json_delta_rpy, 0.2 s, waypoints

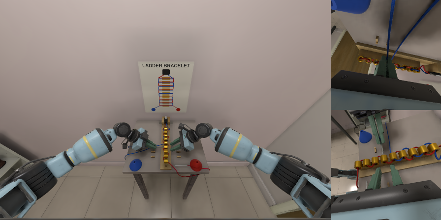R 484 -42 56, 0 71 -70, 100 0 0, 26. L 484 65 58, 0 -70 -71, 100 0 0, 3. Base. Head 0 40. Camera 138 0 620, 77 0 -64, 0 -100 0

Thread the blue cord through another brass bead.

{"right": {"position": {"x": 0.2, "y": -0.4, "z": 0.0}, "rotation": {"roll": 0.2, "pitch": 0.6, "yaw": -0.8}}, "left": {"position": {"x": 0.1, "y": -35.2, "z": 0.2}, "rotation": {"roll": 0.1, "pitch": -0.4, "yaw": -0.1}, "grip": 0.00}, "base": {"forward": -0.1, "left": -0.4, "turn_left": 0.0}}
